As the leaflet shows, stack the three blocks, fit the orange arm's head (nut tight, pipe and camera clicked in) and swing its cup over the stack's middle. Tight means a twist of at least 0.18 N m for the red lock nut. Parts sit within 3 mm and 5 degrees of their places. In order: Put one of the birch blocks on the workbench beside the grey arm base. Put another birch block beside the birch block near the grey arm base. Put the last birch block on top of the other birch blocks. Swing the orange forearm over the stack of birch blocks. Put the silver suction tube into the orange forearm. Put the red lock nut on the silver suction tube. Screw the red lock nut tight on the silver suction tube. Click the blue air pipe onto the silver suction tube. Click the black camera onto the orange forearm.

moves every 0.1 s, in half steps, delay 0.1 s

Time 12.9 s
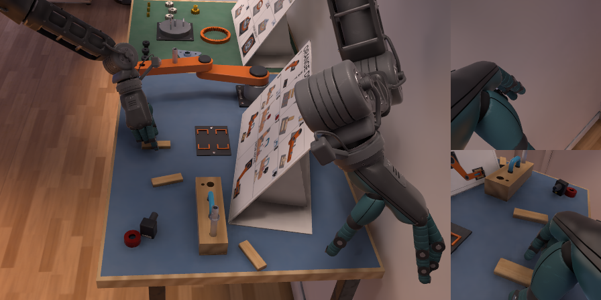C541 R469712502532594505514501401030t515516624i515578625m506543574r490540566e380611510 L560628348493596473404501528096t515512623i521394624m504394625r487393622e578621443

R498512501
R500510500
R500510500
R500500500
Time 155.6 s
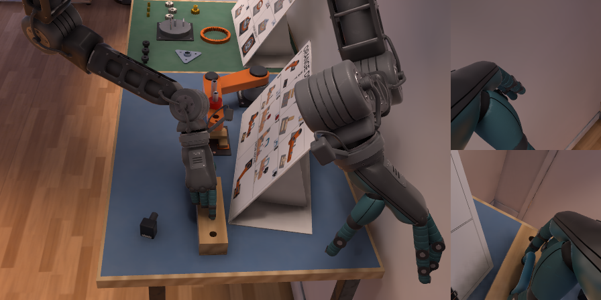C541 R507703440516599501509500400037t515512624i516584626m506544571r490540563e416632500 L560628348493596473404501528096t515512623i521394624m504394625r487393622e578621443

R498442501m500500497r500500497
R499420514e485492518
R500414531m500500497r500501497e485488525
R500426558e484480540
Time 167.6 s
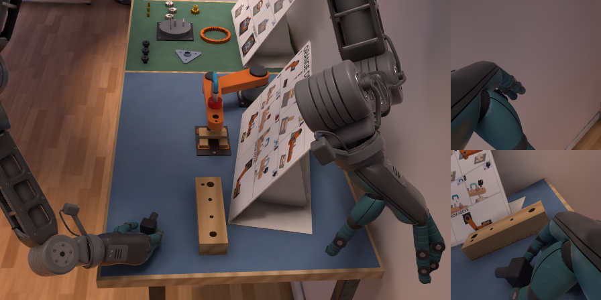C541 R473710425522550584597501474022t515520624i515572625m506544574r490540567e400622433 L560628348493596472404501528096t515512623i521394624m504394625r487393622e578621443

Ri500495500
Rt500504500i500494500
Rt500503499i500496499r500500499
Rt500511497i501489497m500500498r500500498
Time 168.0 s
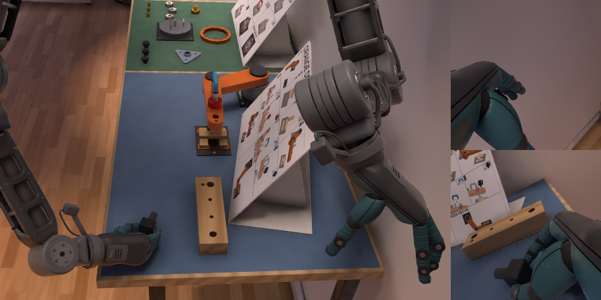C541 R473710425522550584597501474017t515523625i515568626m506544574r490540567e400622433 L560628348493596472404501528096t515512623i521394624m504394625r487393622e578621443

Rt501519495i502482494m500500497r500500497
Rt502522494i503480493m500500497r500500497
Rt502522494i503479493m500500497r500500497
R500494500m500500497r500500497
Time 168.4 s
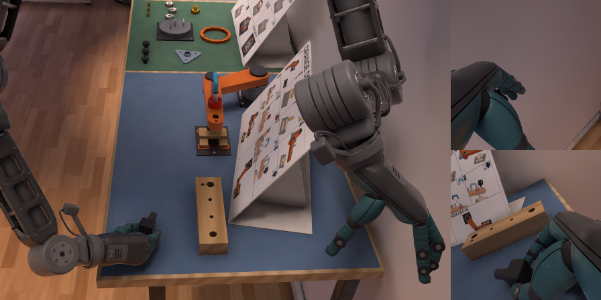C541 R473710425522550584597501474015t515525624i515566625m506544570r490540563e400622433 L560628348493596473404501528096t515512623i521394624m504394625r487393622e578621443

R501468502498500501500m500500497r500500497e467482492
R505442509494498501500m500500497r500500497
R512436528482496501500
R523448554471494501500m500500497r500501497
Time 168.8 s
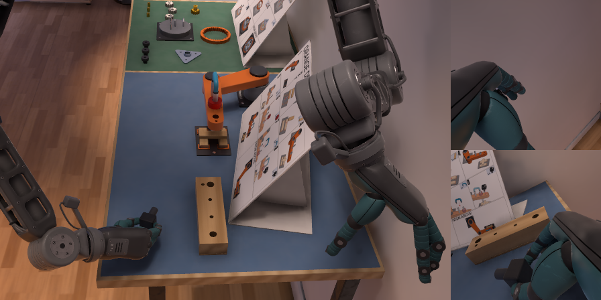C541 R473703425521553582597501475015t515525624i515566625m506544567r490540559e390617433 L560628348493596472404501528096t515512623i521394624m504394625r487393622e578621443

R530458570463494501500
R530460570462494502500
R529462569462494502500m500501498r500501499e462466495
R530464566463492501500
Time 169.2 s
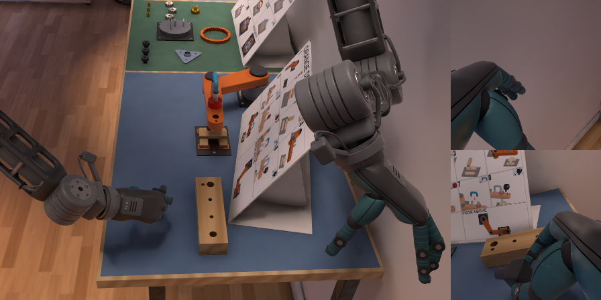C541 R479695438516573567598497480015t515525624i515566625m507544564r490541557e379610434 L560628348493596473404501529096t515512623i521394624m504394625r487393622e578621443

R528468562466494502500
R525470557469494500500r499501499e495480480
R523472554472494500500e495494496
R523472554472494500500e493518532
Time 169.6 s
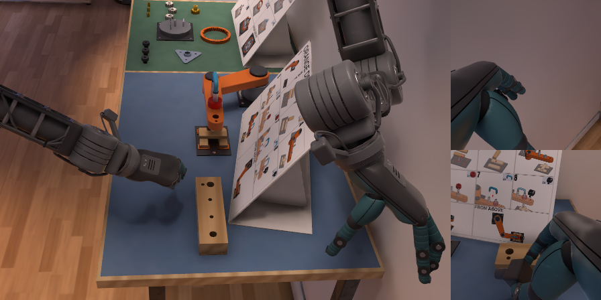C541 R485689450512587548599494485015t515525624i515566625m507545563r490543556e377606432 L560628348493596473404501528096t515512623i521394624m504394625r487393622e578621443

R525474557471494501500e491536566
R524474560468494501500e494544580
R528472562464494503500e503544580
R530468566460494503500e511544577
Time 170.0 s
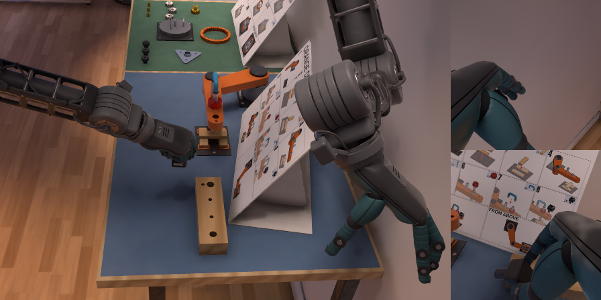C541 R489684461509595530599493491015t515525624i515566625m507545563r489543555e376614446 L560628348493596473404501529096t515512623i521394624m504394625r487393622e578621443

R531468568459494501500e520544577
R531470568459494501500e525542576
R529470569460494503500e532540577
R531468568460494503500e536536576
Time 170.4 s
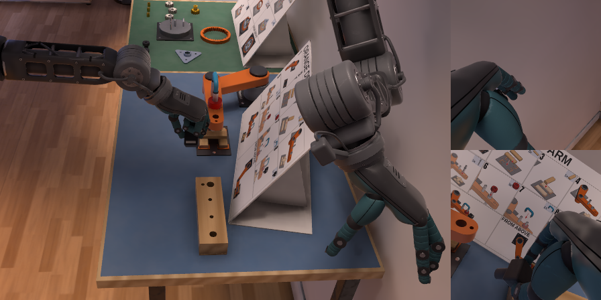C541 R496678474506600503600494498015t515525624i515566625m507545563r489543555e381623461 L560628348493596473404501529096t515512623i521394624m504394625r487393622e578621443

R529470569460494503500e540532574
R529470569460494503500e543528572
R529472569460494503500e547524570
R529478569462494502500
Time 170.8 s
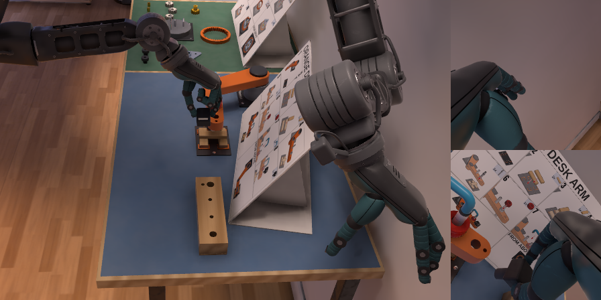C541 R503671489504596472600497504015t515525624i515566625m507545563r489543555e390629476 L560628348493596473404501528096t515512623i521394624m504394625r487393622e578621443

R528488567462494502500
R523506554469494502500
R515524537478496502500
R508526516
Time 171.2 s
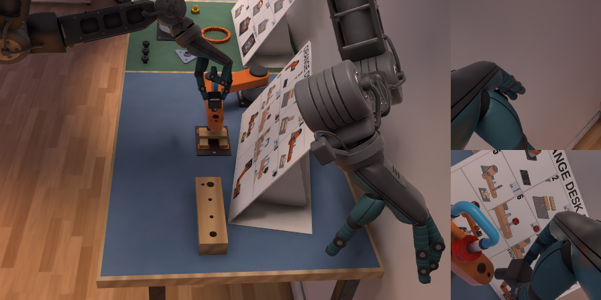C541 R507671498504589454600500508015t515525624i515566625m507545563r489543555e398631486 L561628348493596473404501528096t515512623i521394624m504394625r487393622e578621443

hold
hold
R500500500
hold
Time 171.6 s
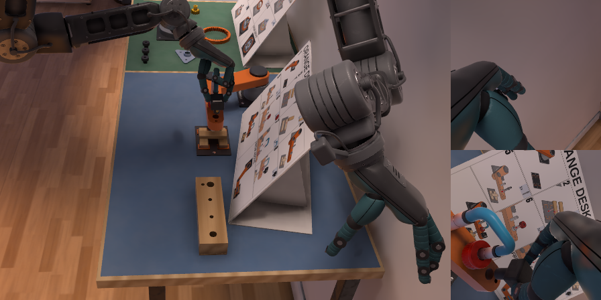C541 R508673500504587451600500509015t515525624i515566625m507545563r489543555e398631487 L560628348493596472404501528096t515512623i521394624m504394625r487393622e578621443

R499502503498500504500
R501506506494498506500
R501508506494498506500
R501510502498500504500
R500512500
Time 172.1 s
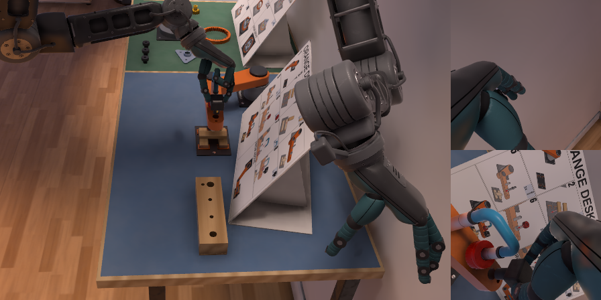C541 R508675501502586449599504510015t515525624i515566625m507545563r489543555e400632488 L561628348493596473404501528096t515512623i521394624m504394625r487393622e578621443

R500512500
R500510500
R500508500
R500508500
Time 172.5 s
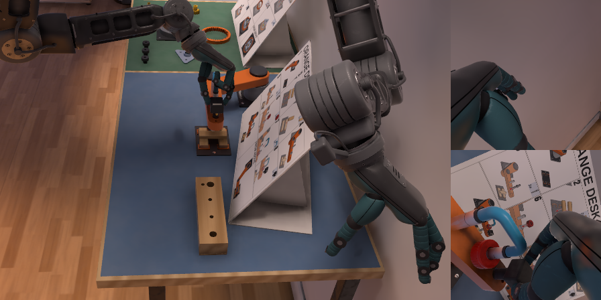C541 R508677500501586449599504509015t515525624i515566625m507545563r489543555e400632488 L560628348493596472404501528096t515512623i521394624m504394625r487393622e578621443

R500506500
R500506500
R500510500
R500512500
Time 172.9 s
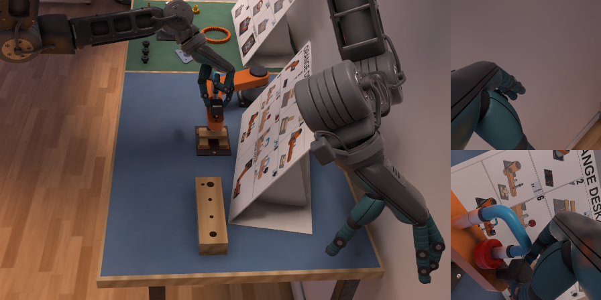C541 R508678501501586449599504509015t515525624i515566625m507545563r489543555e400632488 L560628348493596472404501528096t515512623i521394624m504394625r487393622e578621443

R500512500
R500510500
R500508500e504504491
R500506500e504504491
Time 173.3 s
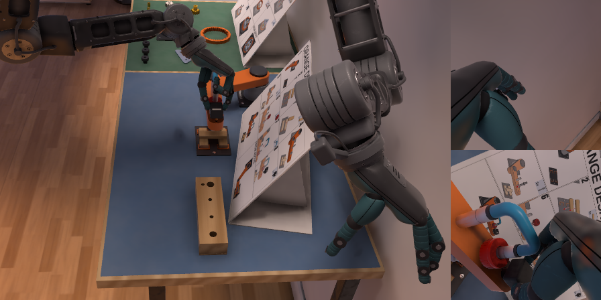C541 R508681501501586449599504509015t515525624i515566625m507545563r489543555e401632487 L560628348493596473404501528096t515512623i521394624m504394625r487393622e578621443

R500506500e502502496
R500506500
R500506500
R500506500
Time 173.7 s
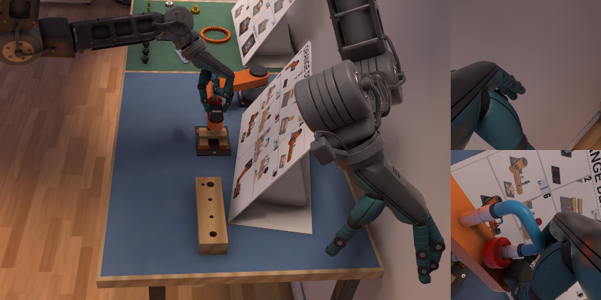C541 R508682500501586449600504509015t515525624i515566625m507545563r489543555e401632486 L560628348493596473404501528096t515512623i521394624m504394625r487393622e578621443

R500506500
R500506500
R500506500
R500506500
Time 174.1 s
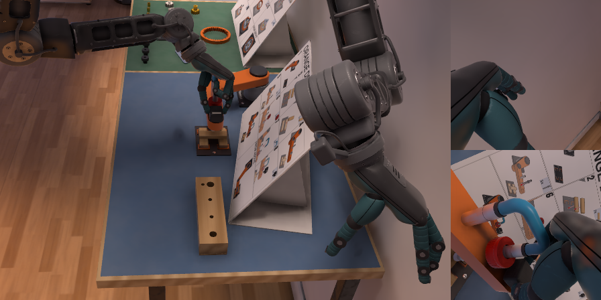C541 R508683500501586449600504509015t515525624i515566625m507545563r489543555e401632486 L560628348493596472404501528096t515512623i521394624m504394625r487393622e578621443

R498506501
hold
R500500500
hold
hold
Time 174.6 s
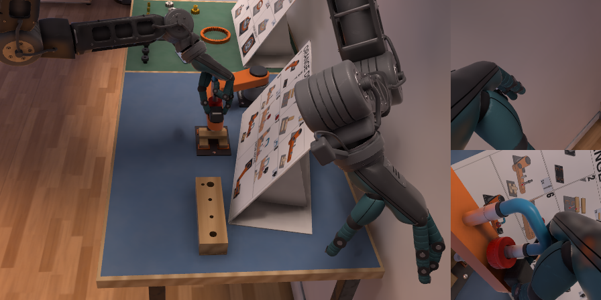C541 R508683500501586449600504509015t515525624i515566625m507545563r489543555e401632486 L560628348493596472404501528096t515512623i521394624m504394625r487393622e578621443

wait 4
R500498500
hold
hold
Rt502517496i503485496
Rt501506499i501495499
Rt500499500i500501500
Rt500497500i500503500
Rt500495500i500504500
Rt500495500i500506500m500499505r500498505
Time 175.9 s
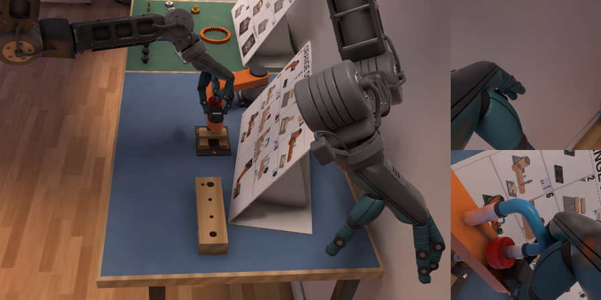C541 R508683500501586449599504509022t515521624i515571625m507545563r489543555e401632486 L560628348493596472404501528096t515512623i521394624m504394625r487393622e578621443

Rt500497500i500504500m500499506r501499505
Rm500500506r501499505
R498496501t500501500m500500506r500499506
R498470508m500500505r500499505
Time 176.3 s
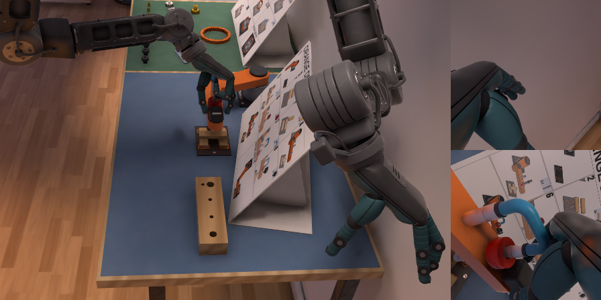C541 R508683500501586449600504509025t515519624i515574625m507544571r490541562e401632486 L560628348493596473404501528096t515512623i521394624m504394625r487393622e578621443

R492444514
R467444511r500500502
R435460497m500500501r500500501
R413480487e424468473
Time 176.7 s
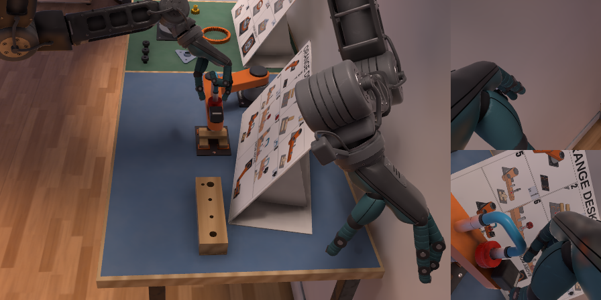C541 R501673502501586449599504509024t515520624i515574625m507544574r490540566e394629488 L561628348493596473404501528096t515512623i521394624m504394625r487393622e578621443

R408492483e418462465
R412502481e420458464
R417508482
R436516487
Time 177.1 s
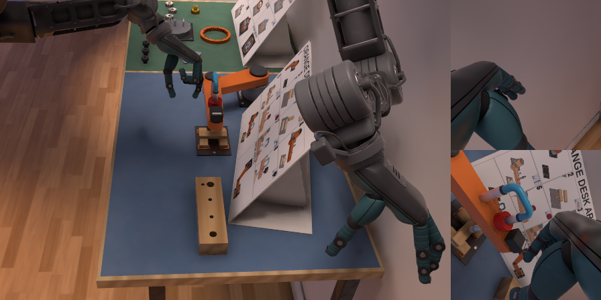C541 R481673498501586449599504509024t515520624i515574625m507544574r490540566e378621481 L560628348493596473404501528096t515512623i521394624m504394625r487393622e578621443

R460520491
R484516496
R495508499
hold
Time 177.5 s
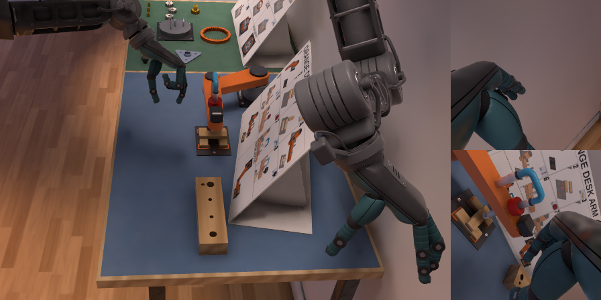C541 R478675497501586449600504509024t515520624i515574625m507544574r490540566e374618479 L560628348493596472404501528096t515512623i521394624m504394625r487393622e578621443

hold
hold
hold
hold
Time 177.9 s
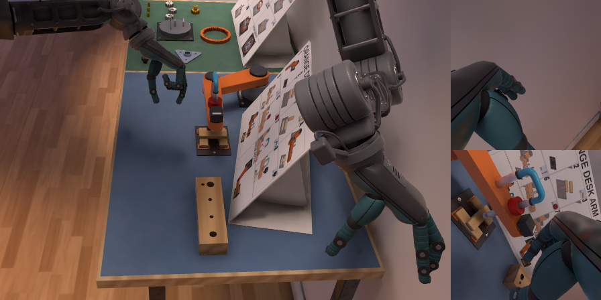C541 R478675497501586449600504509024t515520624i515574625m507544574r490540566e374618479 L560628348493596472404501528096t515512623i521394624m504394625r487393622e578621443

hold
hold
hold
